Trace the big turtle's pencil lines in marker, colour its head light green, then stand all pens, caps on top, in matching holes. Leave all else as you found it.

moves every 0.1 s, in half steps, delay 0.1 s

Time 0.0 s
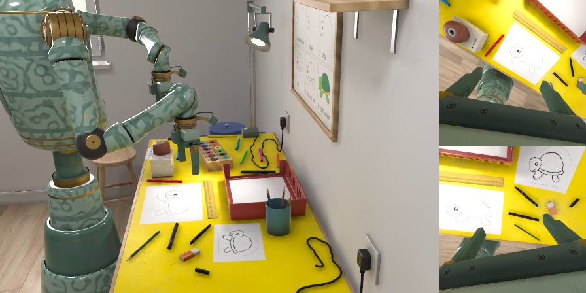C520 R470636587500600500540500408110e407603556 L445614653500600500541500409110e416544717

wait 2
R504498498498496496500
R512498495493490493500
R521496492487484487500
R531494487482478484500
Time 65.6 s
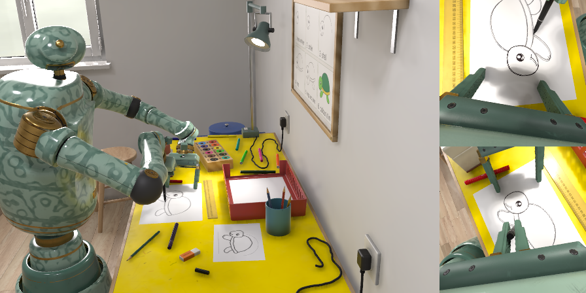C520 R443669633507587549598503480009e445627534 L454686658488582444402500520100e402624727

R485502514
R483502514
R482502518
R484502518
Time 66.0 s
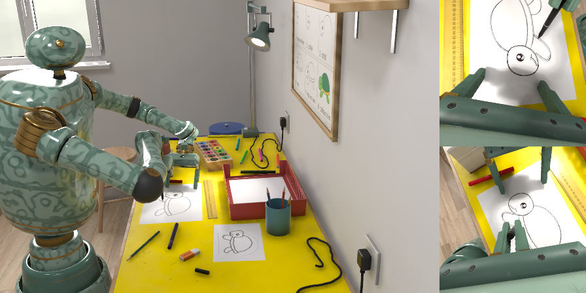C520 R440669636508587549598503480009e445627537 L454686658488582444402500520100e402624727

R486502518
R488502517
R490502517
R492502517
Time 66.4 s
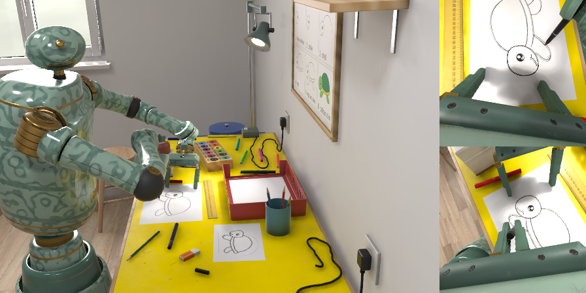C520 R437669640507587549598503480009e445628541 L454686658488582444402500520100e402624727

R494502517
R496502517
R498502516
R500502514
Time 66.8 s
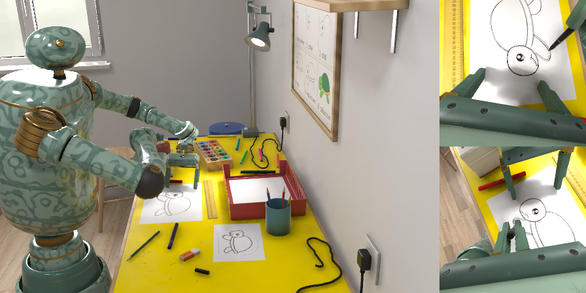C520 R435669643507587549598503480009e445628545 L454686658488582444402500520100e402624727

R501502514
R501502512
R503502510
hold
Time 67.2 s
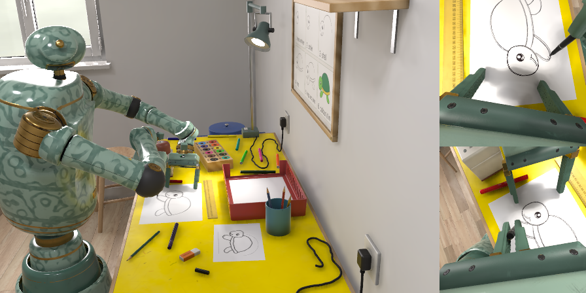C520 R435669646507587549598503480009e445628548 L454686658488582443402500520100e402624727

R506502501
R508502499
R508502497
R506502497
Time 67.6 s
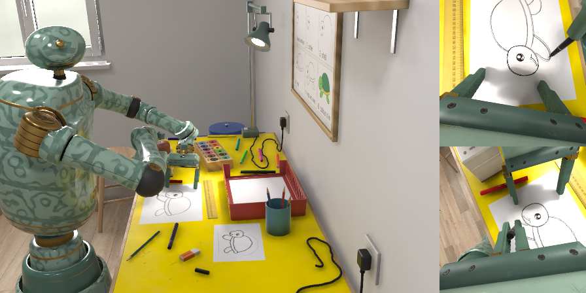C520 R435669646507587550598504480009e445628548 L454686658488582443402500520100e402624727

hold
R502502500
R500502502
R496502502
R496502504
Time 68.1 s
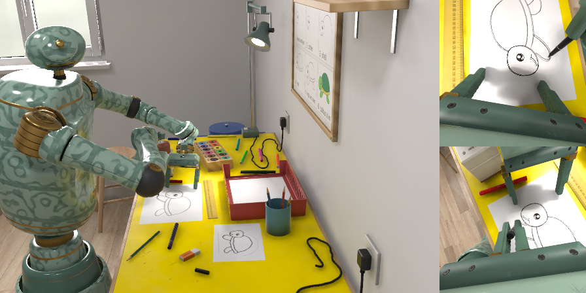C520 R436669646507587549598503480009e445628548 L454686658488582443402500520100e402624727

R496502504
R501502506
R503502508
hold
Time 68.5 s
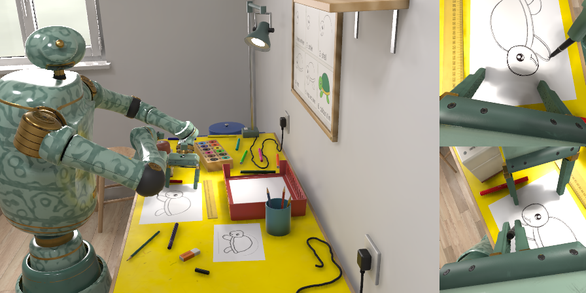C520 R435669647507587549598503480009e444628549 L454686658488582444402500520100e402624727

R504502504
R506502503
R508502501
R508502497
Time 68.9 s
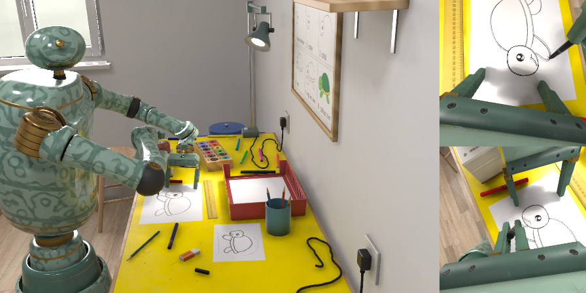C520 R436669647507587549598503480009e445628549 L454686658488582444402500520100e402624727

R508502495
R506502495
R502502500
R500502502
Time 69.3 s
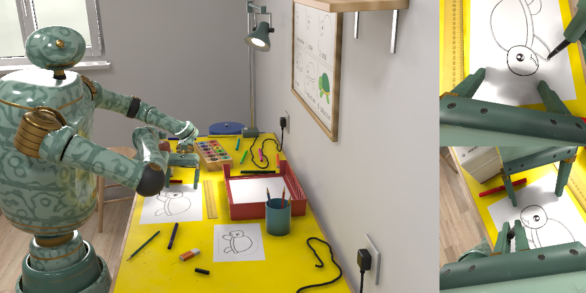C520 R437669647507586550598504480009e445628548 L454686658488582443402500520100e402624727

R498502504
R497502506
R497502506
R498502504
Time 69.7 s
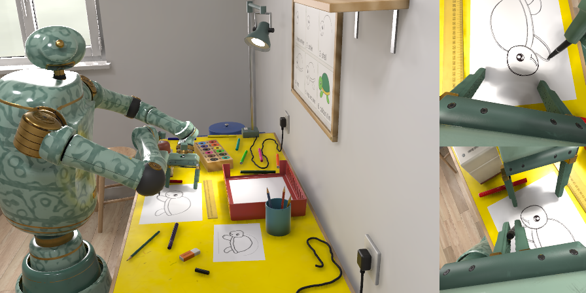C520 R436669647507587549598503480009e445628549 L454686658488582443402500520100e402624727

R502502504
R506502503
R508502503
R508502501
